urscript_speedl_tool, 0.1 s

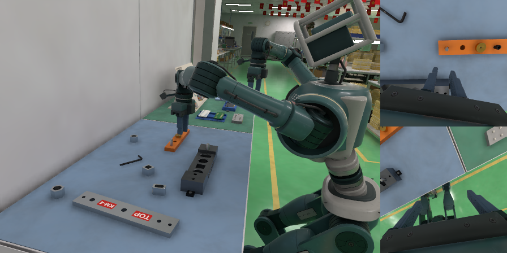R 293 231 1140, 0 100 0, 49 0 87, 110. L -11 362 992, 1 100 -1, 48 0 88, 29. Base. Camera 458, 2 33 94, 100 -5 0

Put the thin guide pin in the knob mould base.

speedl(in_tool([0.000, 0.000, 0.000, 0.00, 0.00, 0.00]), a=5) # right
rq_move(0) # right
speedl(in_tool([0.139, 0.000, 0.035, 0.00, 0.00, 0.00]), a=5) # left
rq_move(188) # left
set_base([0.000, 0.000, 0.00])
